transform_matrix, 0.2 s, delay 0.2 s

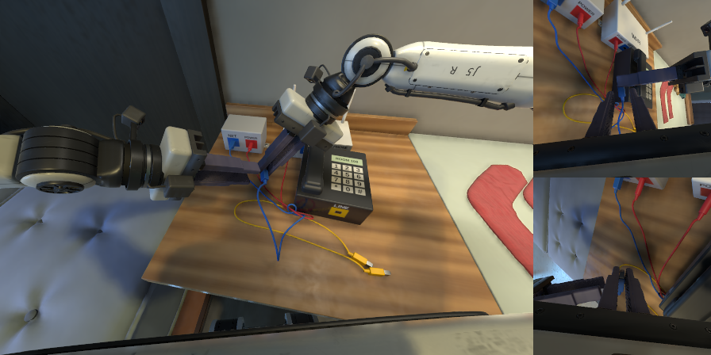R 436 -23 114, -1 57 -82, 0 -82 -57, 12. L 402 16 136, 34 -77 -54, 0 -57 82, 29. Base. Head -4 50. Camera 147 -5 423, 64 -5 -77, -7 -100 0
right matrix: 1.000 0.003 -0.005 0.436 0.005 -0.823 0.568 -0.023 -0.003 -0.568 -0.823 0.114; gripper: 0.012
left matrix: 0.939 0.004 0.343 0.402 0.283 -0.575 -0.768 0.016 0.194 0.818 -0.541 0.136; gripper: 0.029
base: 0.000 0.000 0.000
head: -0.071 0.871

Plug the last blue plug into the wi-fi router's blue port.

right matrix: 1.000 0.000 -0.003 0.441 0.002 -0.820 0.572 -0.023 -0.002 -0.572 -0.820 0.116; gripper: 0.000
left matrix: 0.939 0.004 0.343 0.401 0.283 -0.574 -0.768 0.016 0.194 0.819 -0.540 0.136
